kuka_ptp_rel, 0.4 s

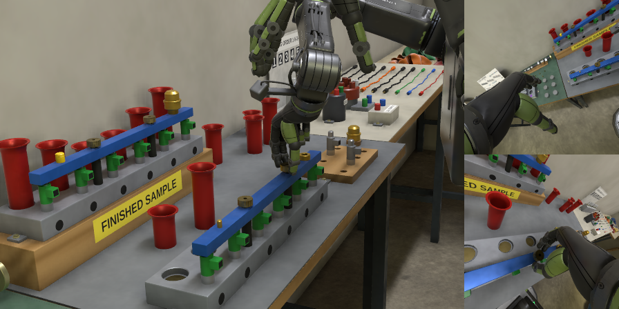R joints 111 4 -109 110 92 -102 159, 381 -29 131, 0 0 -100, 53 -85 0, 33, tips 16 22 124, 24 71 125, 7 71 126, -10 41 59, -22 40 54. L joints 123 85 -58 118 104 -114 36, 281 382 395, 0 0 -100, -100 0 0, 96, tips 15 12 123, 21 -106 124, 4 -106 125, -13 -107 122, -28 -104 102. Torso joints 416. Base. Camera 197 1100 519, 24 -92 -30, -97 -24 -4

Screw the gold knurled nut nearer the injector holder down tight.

R: PTP_REL {A1 -0.03, A2 -0.21, A3 0.04, A4 -0.24, A5 0.04, A6 -0.03, A7 -0.02}
R: GRIP(32.1)
R: SET_thumb({thumb_x -0.6, thumb_y 1.6, thumb_z 0.0})
R: SET_index({index_x 0.0, index_y -1.9, index_z 0.0})
R: SET_ring({ring_x 0.2, ring_y -0.5, ring_z 5.1})
R: SET_little({little_x -0.5, little_y 0.0, little_z 1.1})
